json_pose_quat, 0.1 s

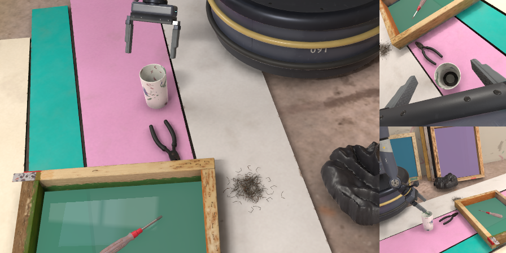R 439 304 192, 16 62 -77, 97 -25 0, 110. Camera 269 1363 1116, 6 -65 -76, -100 0 -7
{"arm": {"position": [0.439, 0.304, 0.192], "rotation": [0.208, -0.742, -0.578, -0.268], "gripper": 0.110}}

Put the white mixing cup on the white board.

{"arm": {"position": [0.440, 0.308, 0.176]}}
